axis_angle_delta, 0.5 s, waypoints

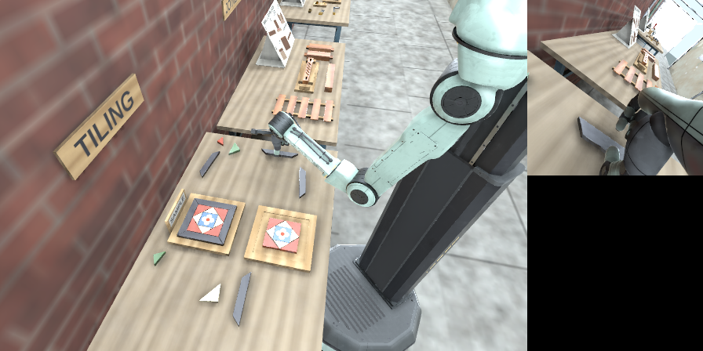R 189 -520 29, 1 -1 -100, -66 -75 0, 17, tips 22 31 128, 23 82 130, 8 52 90, -13 48 80. Base. Camera 712 267 894, -34 -59 -74, -87 50 0

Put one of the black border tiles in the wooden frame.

position: -0.3 0.0 -2.4; rotation: 0.17 0.21 -0.96 2.0; gripper: 1.7; thumb: 0.0 0.0 0.0; index: 0.0 0.0 0.0; middle: -0.1 0.0 0.0; ring: 0.0 -0.1 0.0
base: 0.0 0.0 0.0
